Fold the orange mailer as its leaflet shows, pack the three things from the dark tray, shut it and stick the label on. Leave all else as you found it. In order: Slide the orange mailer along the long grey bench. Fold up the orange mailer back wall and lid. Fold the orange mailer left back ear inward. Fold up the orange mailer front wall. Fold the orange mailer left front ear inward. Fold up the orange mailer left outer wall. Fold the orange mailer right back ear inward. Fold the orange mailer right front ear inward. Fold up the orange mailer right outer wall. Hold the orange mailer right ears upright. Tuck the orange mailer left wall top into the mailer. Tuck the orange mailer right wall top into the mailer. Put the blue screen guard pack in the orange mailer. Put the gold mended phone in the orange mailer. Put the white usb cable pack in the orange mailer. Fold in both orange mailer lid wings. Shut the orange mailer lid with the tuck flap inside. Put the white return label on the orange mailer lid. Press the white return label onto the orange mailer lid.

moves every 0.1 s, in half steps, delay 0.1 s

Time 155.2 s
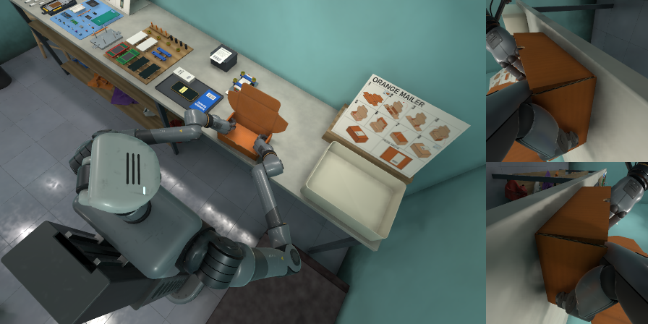C564 R549735390546558568417500556005t518538622i525559623m506560624r486561620e556701259 L502734417536556574415487551005t517464623i524443624m506442623r487445620e385703365

hold
R508552498515496490500
R505546498512496491500t501514494i500495498m500497499
R505536498511498492500t501512496i500497499m500498499
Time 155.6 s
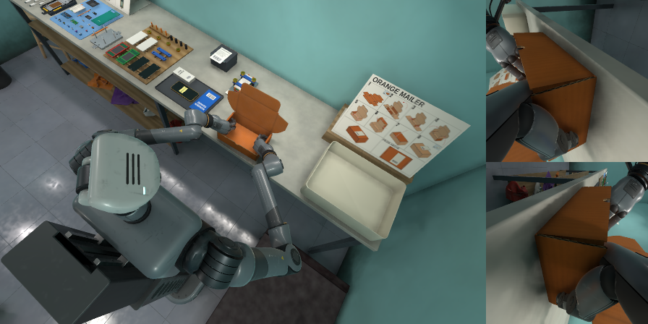C564 R549735390546559567417501556005t517538622i525559623m506560624r486561620e556700259 L502734417536556574415487551005t517464623i524443624m506442623r487445620e385703365

R504528500510498494500t501508497i500498499m500499499r500500501
R504518502508498493500t501503499i500499500m500499500r500500501
R502510501507498495500t501500500i500501500m500501500r500501500
R502504501505500496500t500499500i500501500m500501500r500502499
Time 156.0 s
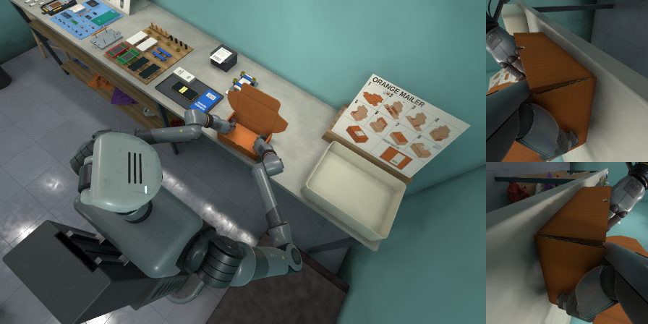C564 R549735390546560566417501556007t517537623i525560623m506561624r486561621e556700259 L502734417536557574415487551005t517464623i524443624m506442623r487445620e384703364

R501498503504500497500t500498500i500502500m500502500r500503499
Rt500498500i500502500m500503500r500503500
R503500504t500498500i500502500m500502500r500501500
Ri500500499
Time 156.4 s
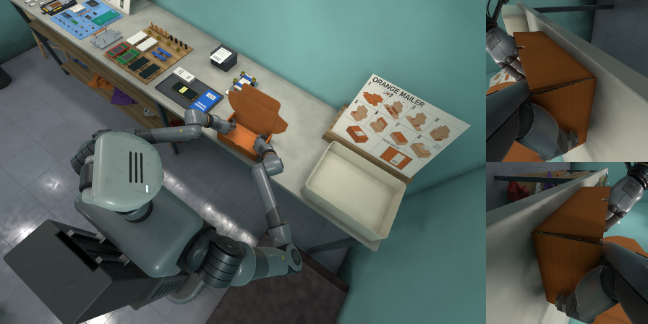C564 R549734390546559567417501556012t518535623i525563623m506564624r486564620e556701258 L502734417536556574415487551005t517464623i524443624m506442623r487445620e384703365

Rt500497500i500499500
R501504503500500500500t500496501i500500501r500501500
Rt500495501i500502502m500501501r500501501
R502502501t499495501i500504501m500503501r500503501 Lt502478491i499514494m500501499
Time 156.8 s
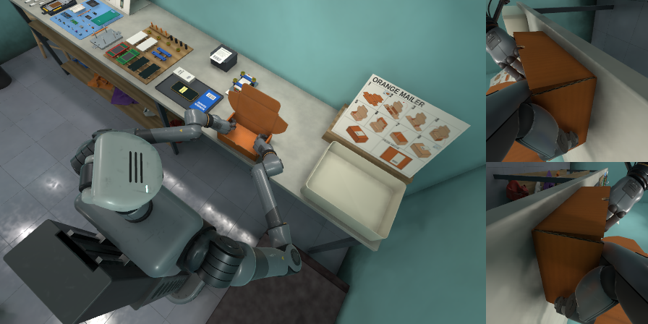C564 R549734390546558567417501556015t517531623i525563624m506564624r486565620e556701258 L503734417537556574415487552005t517464623i524443624m506442623r487445620e384703365

R499494497495500504500t499496500 L500514504t503476490i499515493
R497484494489500508500 Lt502482493i499512495
R495476493485498510500t500496500i500504500m500503500r500503500 L500510504504502497500t501494498i500504499
R494470490482498513500t500498500i500502500m500502500r500502500 L498508504t500501500i500499500m500499501r500499500
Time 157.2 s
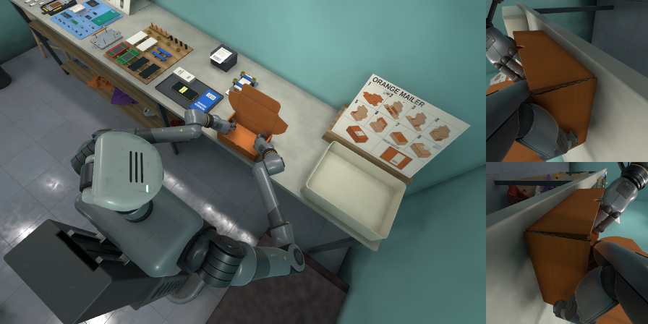C564 R548732389544563564417501556023t517527623i525567625m506567625r486567621e558699258 L503734417537556574415487552005t517464623i524443624m506442622r487445620e384703365

R493458487474498518500t500496500i500504500m500504500r500504500 L498506504504500497500t500502500i500498500m500498501r500498500
R492448489469500524500t500498500i500502500m500502500r500502500 L498504504t500499500i500500499r500499500
R493442492466500525500t500496500i500504500m500504500r500503500 L499502502505500496500t500500499i500499500r500499500
R495438488465500527500r500502500 L499498502502500496500t500502500i500498500m500497500r500497500
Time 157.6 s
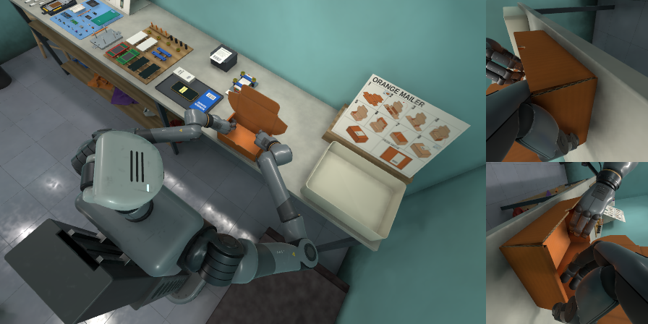C564 R547723386534580550417500555030t517524624i526570625m506571625r485571621e565688262 L503734417538556574415488552009t517466623i525441624m506440623r487443620e384703365

R502430467472504530500m500502500r500502500 L496490500493500496500t500508500i501491501m500492501r499490500
R511424442479508534500 L495478497483502498500t500505501i500496501m500496501r499493500
R518422430484510537500 L496468495478502499500t500508500i501493500m500493501r499491501
R520420426486512538500 L496464495474502502500t500503500i500498500m500498500r500496501
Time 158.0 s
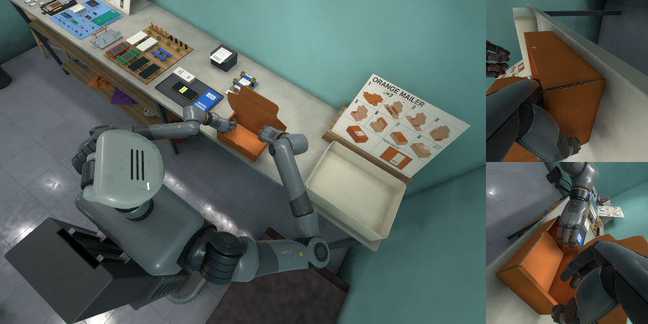C564 R547708376515593533419493558035t517521623i526573625m506573625r485573621e570678263 L502731417539561569416494553021t517472623i525435625m506435624r486435620e382700366

R519422428484512537500 L494460494468502508500t500505500i501494500m500495500r499494500e501460537
R517426432484510537500 L492452493464500512500t500502500i500497500m500498500r500497500
R517432436486510534500 L493446492463500518500t500504500i500496500m500496500r500496500
R516442445487510527500 L492442489466502520500t500502500r500498500
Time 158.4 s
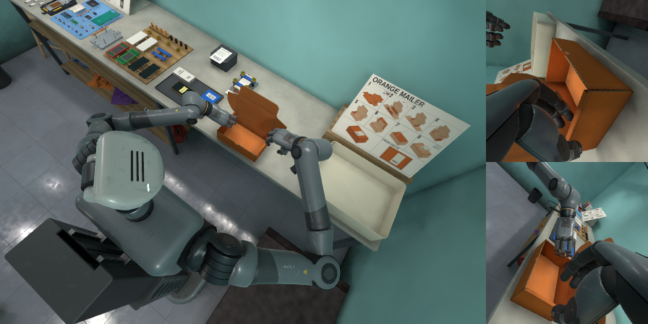C564 R550690359489597521429478567035t517521624i526573625m506573625r485573621e572669249 L500721414533581549416501554031t517477623i526429625m506430624r485429621e383689376

R511466467492506519500 L485444485479500514500t500505500i500495500m500495500r500495500
R504490489 L474450481492500507500t500503500i500498500m500497500r500498500
L468454480497500501500t500506500i500495500m500494500r500495500
L465454481498498499500t500503500i500498500m500498500r500498500
